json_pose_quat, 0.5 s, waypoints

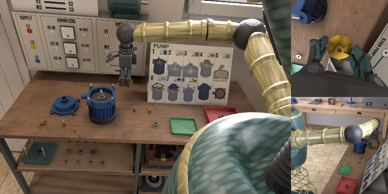R 802 -25 120, 0 0 -100, 93 -38 0, 72. Base. Camera -17 257 693, 71 -35 -62, -38 -92 7
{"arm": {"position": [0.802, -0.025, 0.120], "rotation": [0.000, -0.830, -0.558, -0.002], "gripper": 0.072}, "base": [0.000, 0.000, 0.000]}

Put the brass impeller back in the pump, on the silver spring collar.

{"arm": {"position": [0.747, 0.058, 0.213], "rotation": [0.001, -0.815, -0.580, -0.001], "gripper": 0.063}}
